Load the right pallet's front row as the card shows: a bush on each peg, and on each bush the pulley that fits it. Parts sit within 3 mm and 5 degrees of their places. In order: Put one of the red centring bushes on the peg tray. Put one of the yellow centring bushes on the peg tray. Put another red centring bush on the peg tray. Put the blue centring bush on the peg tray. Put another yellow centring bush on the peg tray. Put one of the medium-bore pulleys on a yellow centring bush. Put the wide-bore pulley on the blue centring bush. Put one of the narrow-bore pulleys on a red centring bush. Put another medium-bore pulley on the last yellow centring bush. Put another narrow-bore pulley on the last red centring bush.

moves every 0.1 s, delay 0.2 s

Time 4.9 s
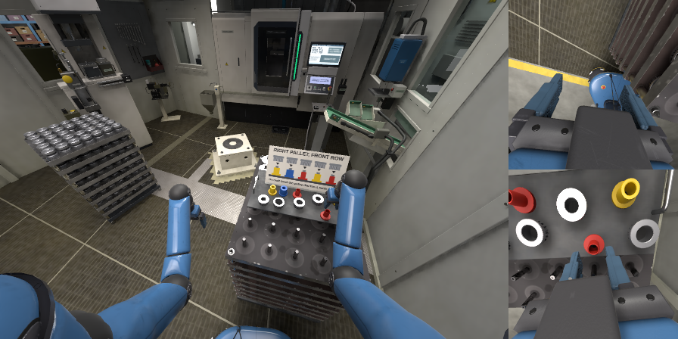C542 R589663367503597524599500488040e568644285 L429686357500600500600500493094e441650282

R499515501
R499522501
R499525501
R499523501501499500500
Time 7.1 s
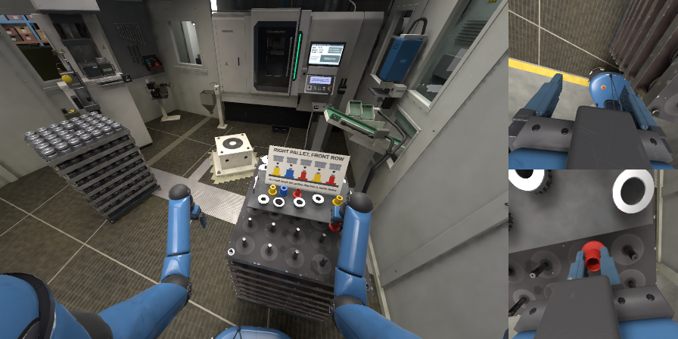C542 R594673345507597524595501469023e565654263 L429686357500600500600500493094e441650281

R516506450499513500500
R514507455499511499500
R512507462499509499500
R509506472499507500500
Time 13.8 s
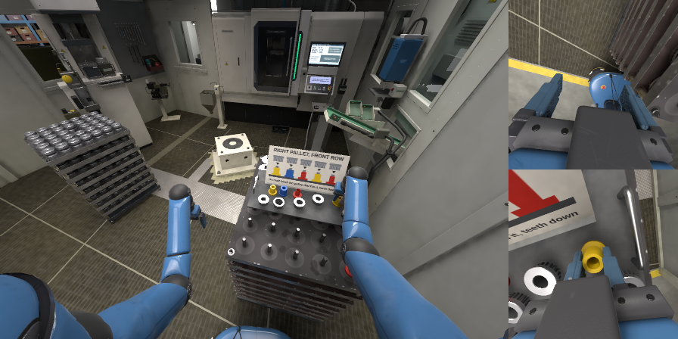C542 R611678387509597522593500464030e578630299 L429686357500600500600500493094e441650281

R485489486500499500500
R478490478500498501500
R472490470501498501500
R470492463501497500500
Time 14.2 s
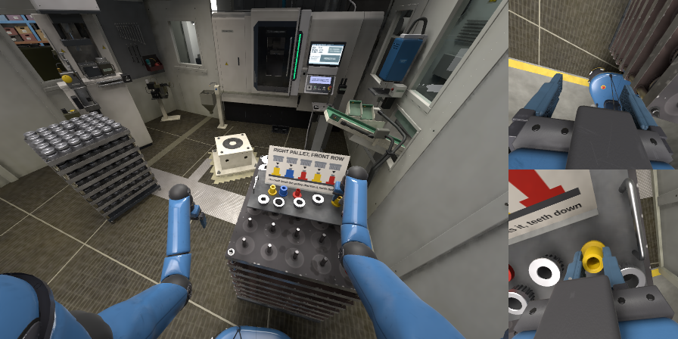C542 R606674382508597522594500465030e574635294 L428686357500600500600500493094e441650281

R472495457500497500500
R475498454499498501500
R477501452499498501500
R480503452500497500500
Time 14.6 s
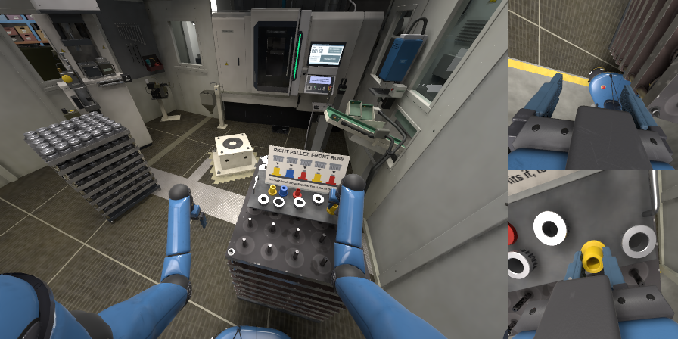C542 R594671366507597524595501468030e568647279 L429686357500600500600500493094e441650281

R481505451500497500500
R482507450499498500500
R483508451499498500500
R483508452499497500500
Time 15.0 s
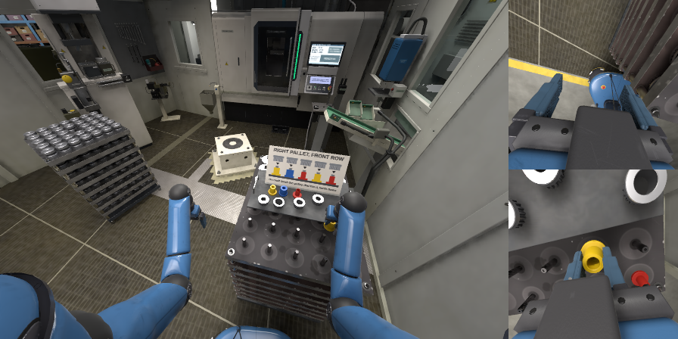C542 R585672345506597524596501472030e561655260 L429686357500600500600500493094e441650281

R485508457
R488507464499498500500
R491506474
R494504483499499500500
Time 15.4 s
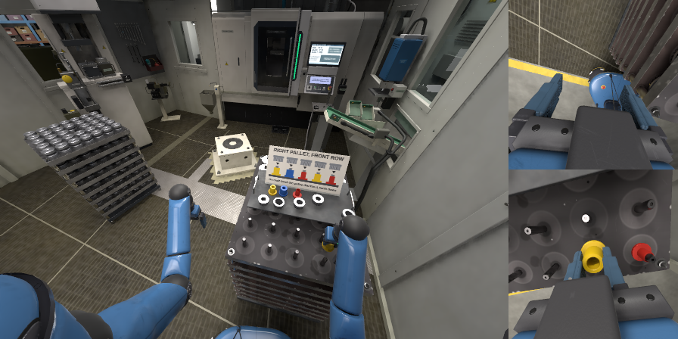C542 R578675327506597524597501475030e557658246 L429686357500600500600500493094e441650281

R497502491
hold
hold
hold
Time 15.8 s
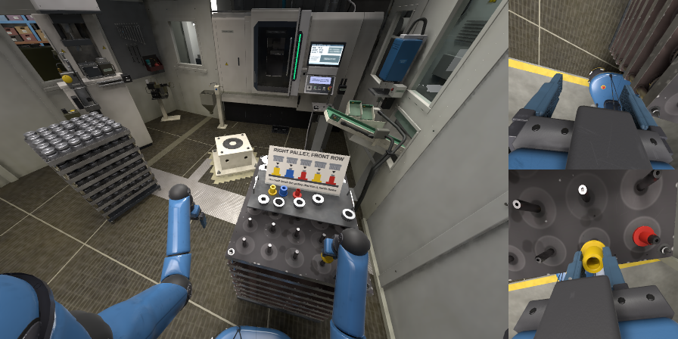C542 R575677319505597523597500476030e555658237 L429686357500600500600500493094e441650281

hold
R500503499
R499508499
R499510500
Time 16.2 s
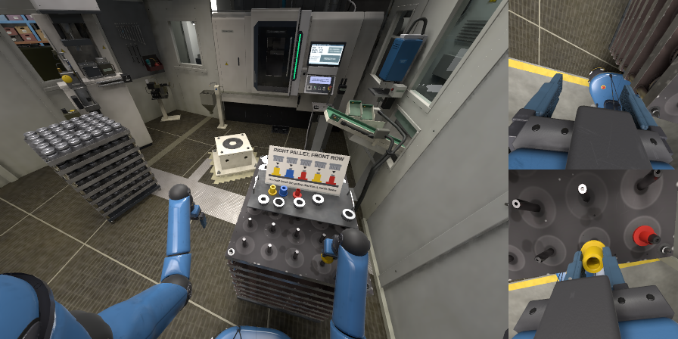C542 R575678319505597523597500476030e555658237 L429686357500600500600500493094e441650281

R500511500
R500516499
R500521499
R500525499500500500500
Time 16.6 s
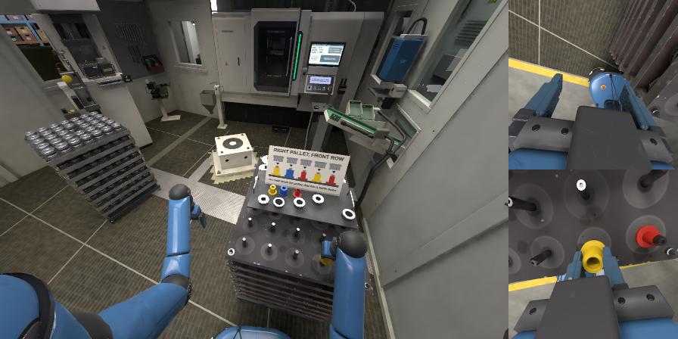C542 R575682319506597523597500476030e554658235 L429686357500600500600500493094e441650281

R500527499
R500522499
R500514499500500500516
R500507499
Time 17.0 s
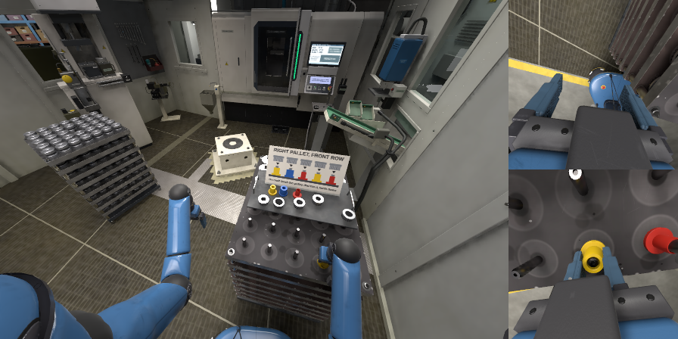C542 R575694319506597523597500476030e553658231 L429686357500600500600500493094e441650281

hold
hold
hold
hold
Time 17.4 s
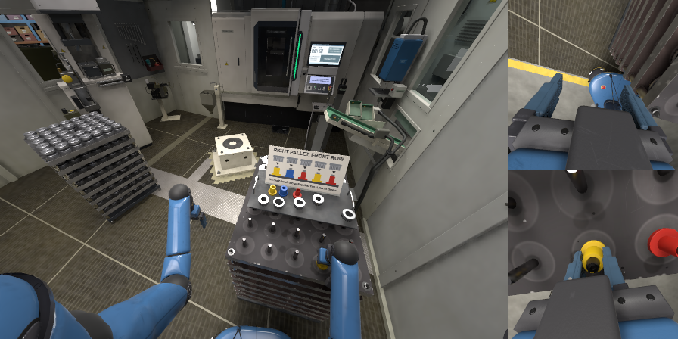C542 R575696319506597523597500476037e553658229 L429686357500600500600500493094e441650281

hold
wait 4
R500500501
hold
hold
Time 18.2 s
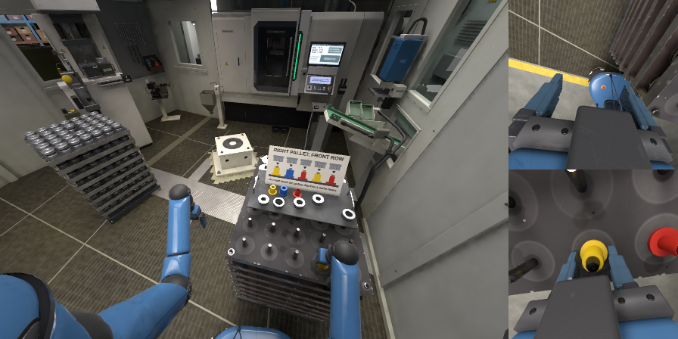C542 R575696319506597523597500476046e553658230 L429686357500600500600500493094e441650281

hold
R500492499
R500483501
R499477511500499499500
R498474523500497499493
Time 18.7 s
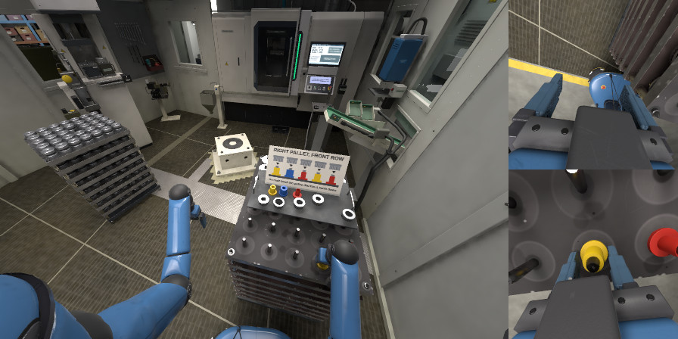C542 R575695319506597523597500476046e553658230 L429686357500600500600500493094e441650281

R496471534500496499500
R493470541500496499500
R491471544500496500500
R490473545500495500500
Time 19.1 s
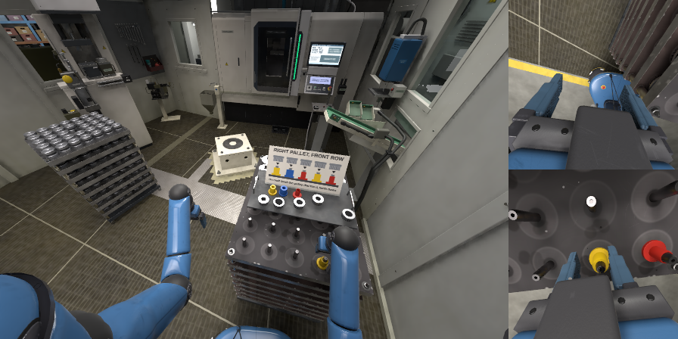C542 R574684328506597524598499480046e556658242 L429686357500600500600500493094e441650282

R489475546500495500500
R489477546501496500500
R489481548501496500500
R489485550500495500500
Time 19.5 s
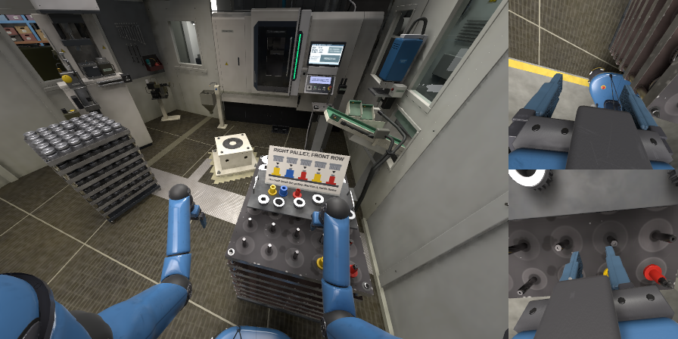C542 R570672348505597524599498487039e558654264 L429686357500600500600500493094e441650281

R489491551500495500500
R490497552500496501500
R490501552500496501500
R491504550500496501500
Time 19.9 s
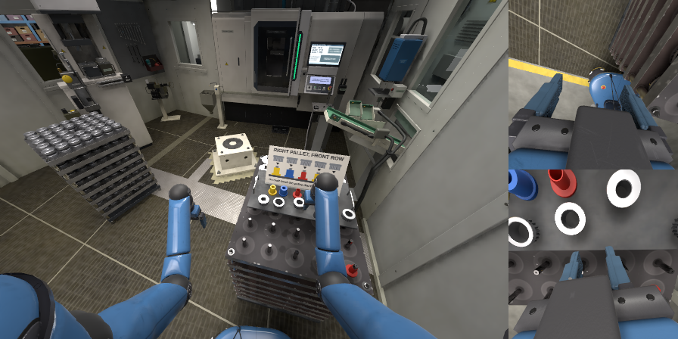C542 R565666372503597524600498494039e558642289 L429686357500600500600500493094e441650281

R492506544500496501500
R493507538501496501500
R494506528
R496504518501499500500
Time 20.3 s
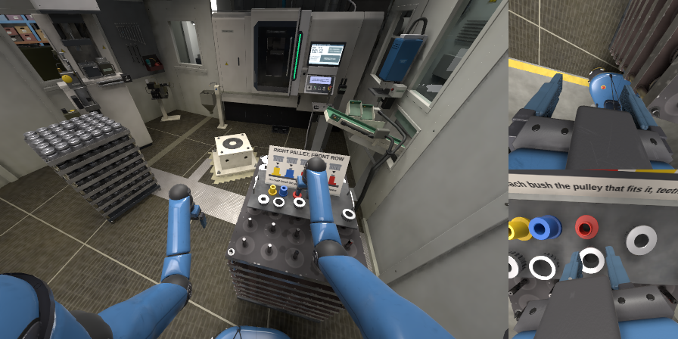C542 R562667391501597522600499499039e558632301 L429686357500600500600500493094e441650281

R499502509
hold
hold
hold
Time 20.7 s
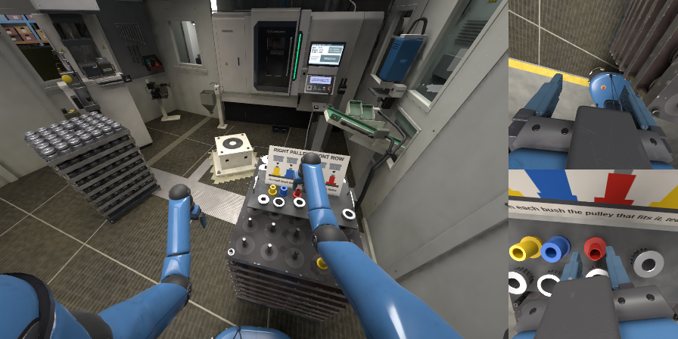C542 R560669400500597523600500502039e557625308 L429686357500600500600500493094e441650281

hold
hold
R500508500
R500515500500499500500
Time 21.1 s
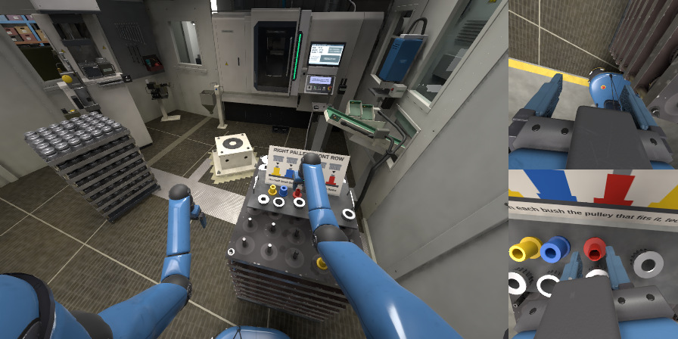C542 R560669400500597523600500502039e557625308 L429686357500600500600500493094e441650281

R500518499
R501516499500500500473
R501512499
R500505500
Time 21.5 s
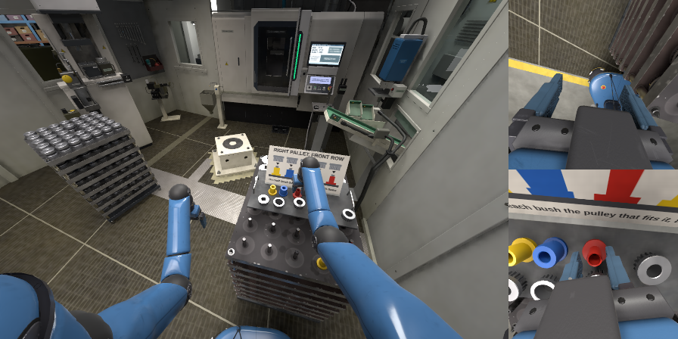C542 R560676400500597523600500502039e557626307 L429686357500600500600500493094e441650281

hold
R500500500
R500500500
hold
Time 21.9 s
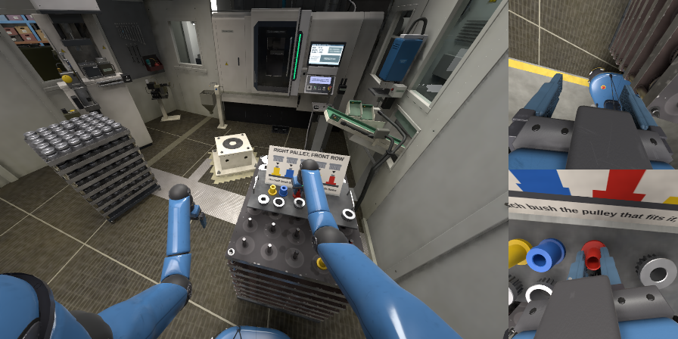C542 R560678400500597523600500502024e557626307 L429686357500600500600500493094e441650281

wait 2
R499492499
R498483497
R497475490501499500500
R495472481
R493477469501498500500
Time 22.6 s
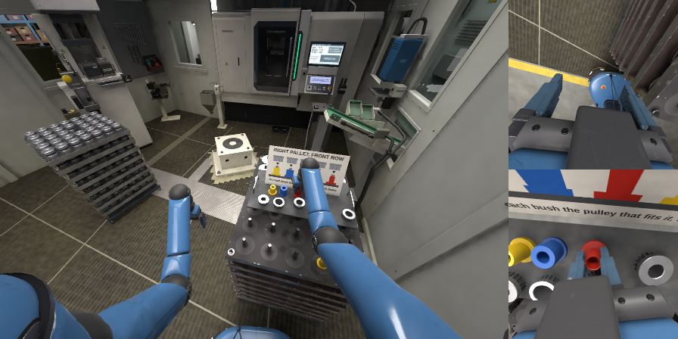C542 R559673399500597524600500502023e557628305 L429686357500600500600500493094e441650281

R492484458
R491493449500498500500
R491500446
R491506445499498500500
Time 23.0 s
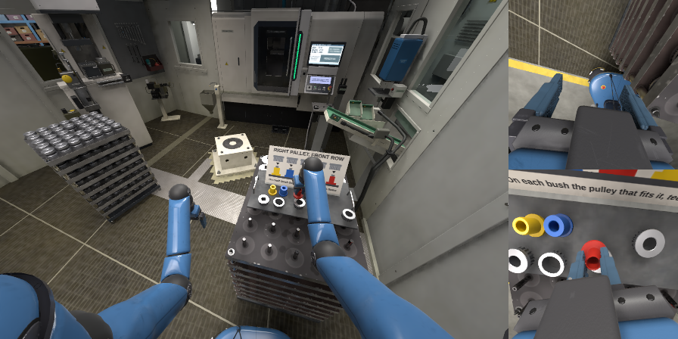C542 R557664387499597526600500505023e556636297 L429686357500600500600500493094e441650281

R491510446
R491514446499498500500
R491516447
R491517447499499500500
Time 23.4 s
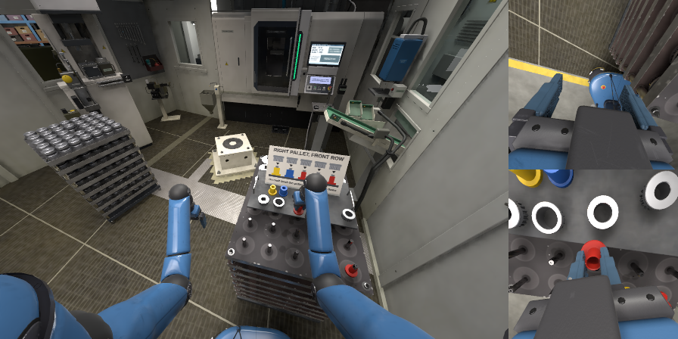C542 R552667361499597526600500507023e554651274 L429686357500600500600500493094e441650281

R491516447499498500500
R492515452
R493513459498499500500
R495509470
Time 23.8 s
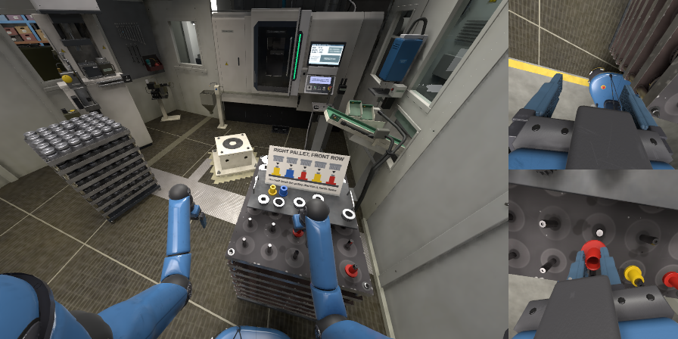C542 R548674338498597525599499510023e554657252 L429686357500600500600500493094e441650281

R497506480499499501500
R498503490
R499501497499500500500
R500500500
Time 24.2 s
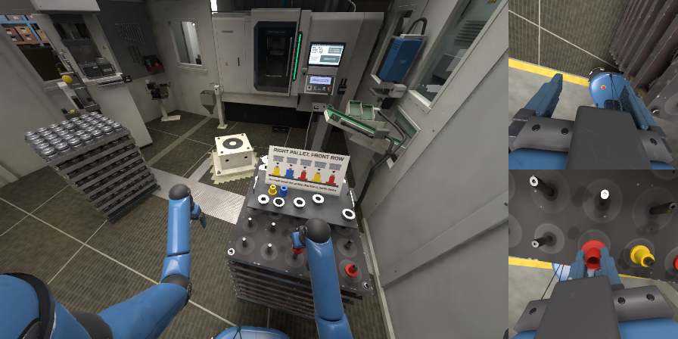C542 R547677326497597524599500511023e555658242 L429686357500600500600500493094e441650282

hold
hold
hold
R500504499
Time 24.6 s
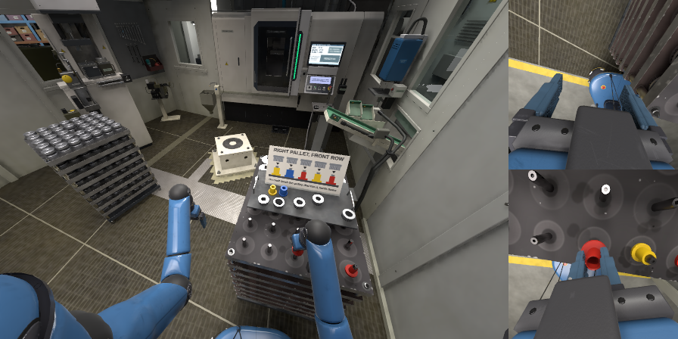C542 R546677326498597523599500511023e555658243 L429686357500600500600500493094e441650281

R500508498
R500510498
R500511499
R500516499
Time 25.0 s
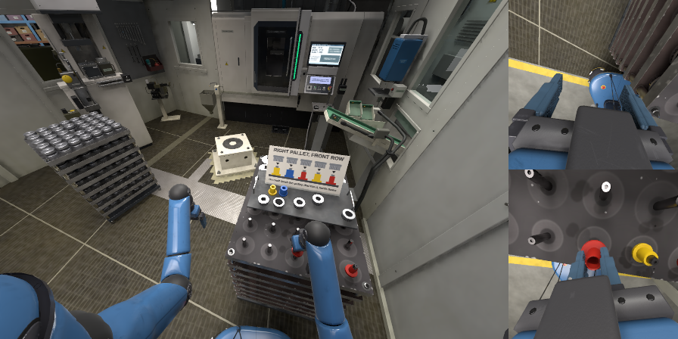C542 R546680326498597523599500511023e555658241 L429686357500600500600500493094e441650281

R500521499
R500525499
R500526499
R500521499
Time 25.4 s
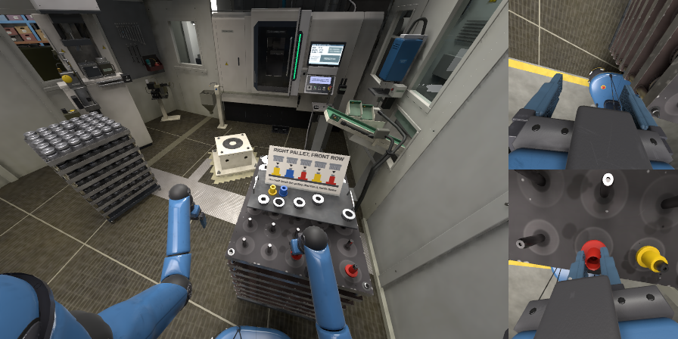C542 R546689326498597523599500511023e555658237 L429686357500600500600500493094e441650281

R500514499500500500516
R500507499
hold
hold
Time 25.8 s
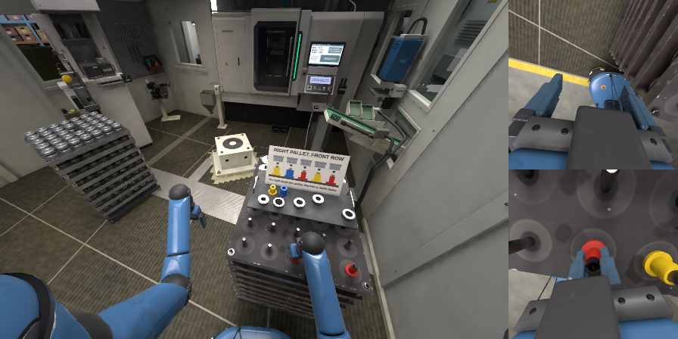C542 R546696326498597523599500511023e555658235 L429686357500600500600500493094e441650281

R500500500
hold
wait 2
R500492500500500500514
R500484502
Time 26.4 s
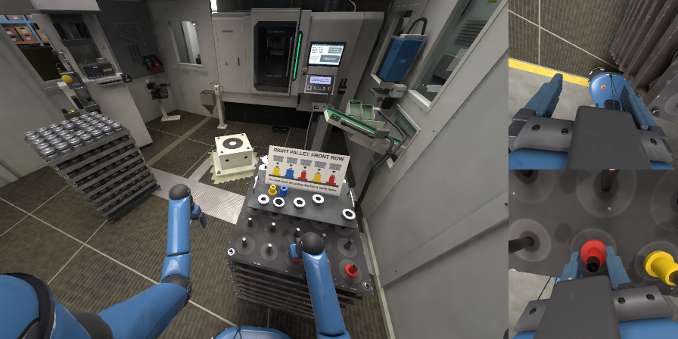C542 R546696326498597523599500511039e555658235 L429686357500600500600500493094e441650281

R499478510500498500500
R497475521500495500500
R496471531500494499500
R496469537500493499500
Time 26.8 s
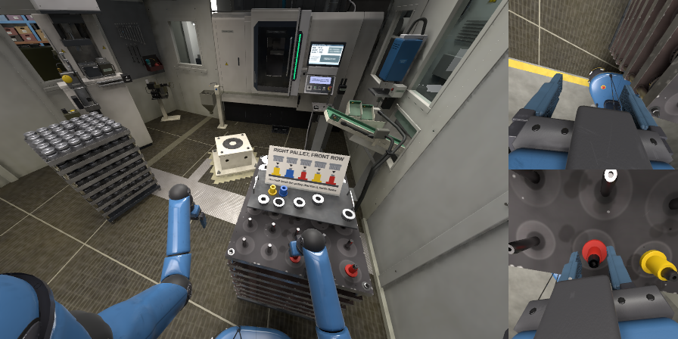C542 R546690328497597523599500512049e555658238 L429686357500600500600500493094e441650282

R496469541500493500500
R496471542500493500500
R495473543501493499500
R495476545501492499500
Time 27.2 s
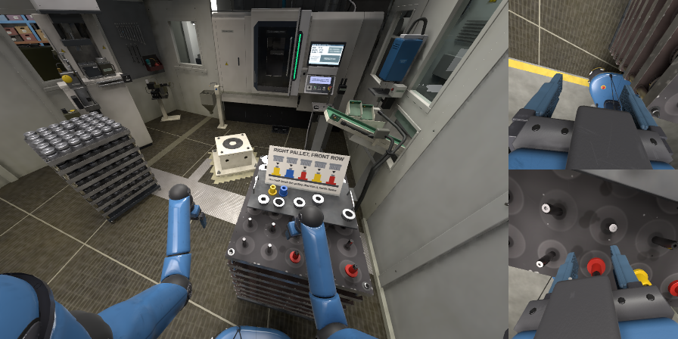C542 R545676345495597523597499523053e553654264 L429686357500600500600500493094e441650281

R496480547500492500500
R497486549500493500500
R497492551500493500500
R497497551500492501500
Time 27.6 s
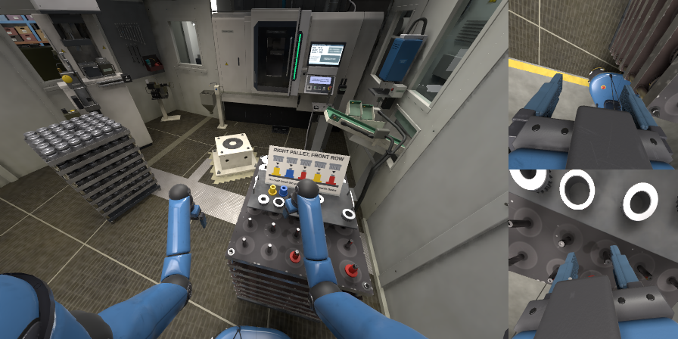C542 R543667363494597522594498533053e552648280 L429686357500600500600500493094e441650281

R497502550501492501500
R498505549501493501500
R498507543501494501500
R498507536501495500500
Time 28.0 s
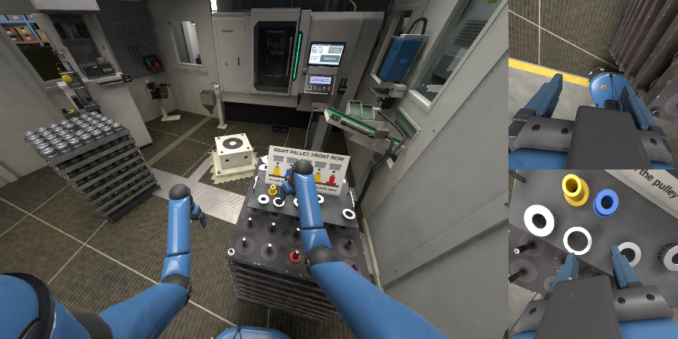C542 R541666388490597520589500545053e551631302 L429686357500600500600500493094e441650281

R499506527501496500500
R499503518
R500502508
R500501502500500500500
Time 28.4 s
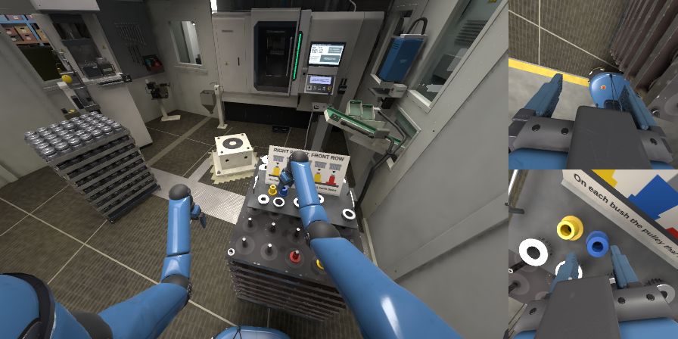C542 R541669402488597520586500552053e552619312 L429686357500600500600500493094e441650281

hold
hold
hold
hold
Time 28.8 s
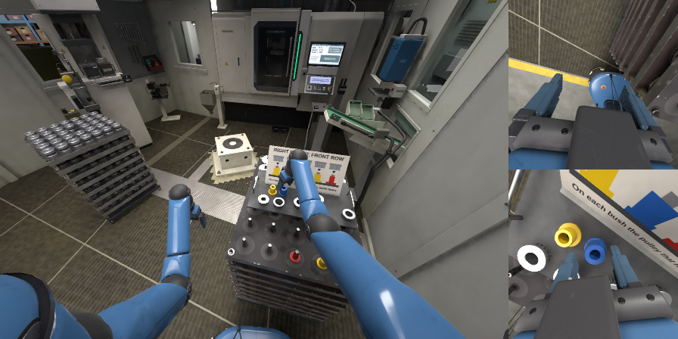C542 R541669404488597520586500552053e551618313 L429686357500600500600500493094e441650281

hold
R500500499
hold
R500500500
hold
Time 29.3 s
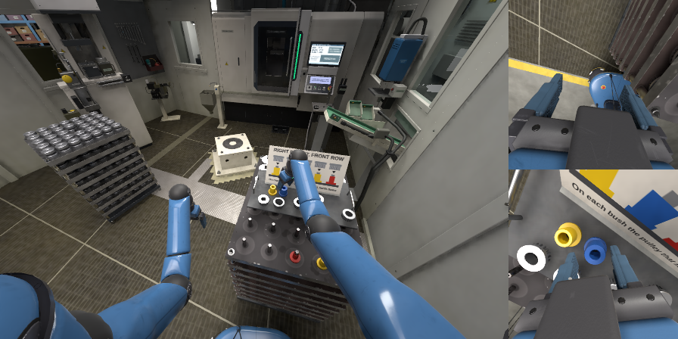C542 R541669404488597520586500552053e551619312 L429686357500600500600500493094e441650281

hold
R500507499
R500515499
R500519500
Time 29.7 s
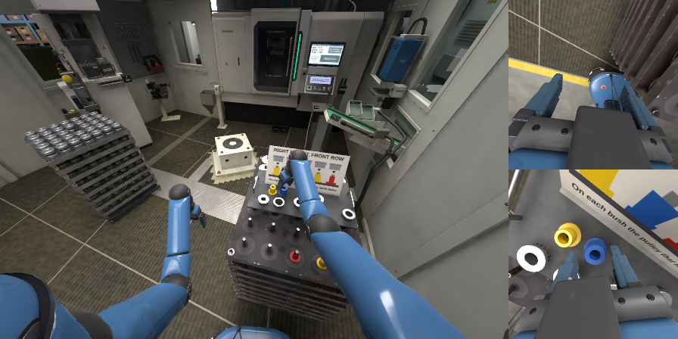C542 R541670404488597520586500552053e552619312 L429686357500600500600500493094e441650281

R500517500501500500471
R500511500
R500505500
hold
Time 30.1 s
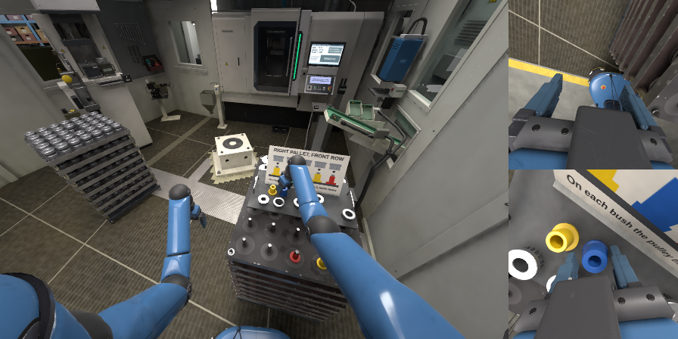C542 R541677404488597520586500552053e551619312 L429686357500600500600500493094e441650281

hold
hold
hold
R500493497
R499485493
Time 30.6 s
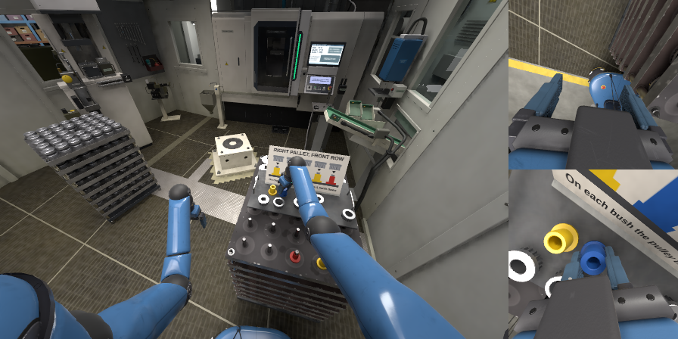C542 R541678404488597520586500552037e552619312 L429686357500600500600500493094e441650281

R497478484500501500500
R494474475499502500500
R490476464499503500500
R487480456499504500500
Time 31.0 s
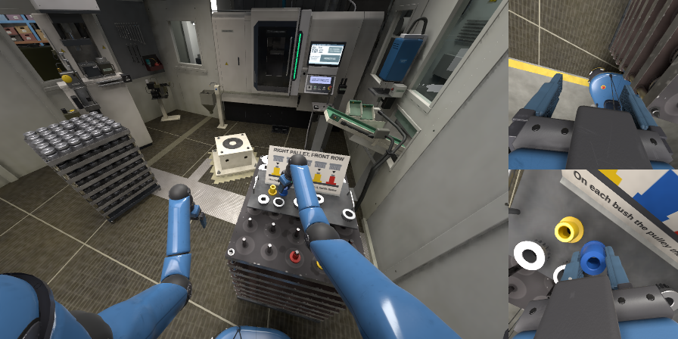C542 R539669397488597520586500550037e551626306 L428686357500600500600500493094e441650281

R486489451499504500500
R484497449499503500500
R483504449499503500500
R483509450500503500500
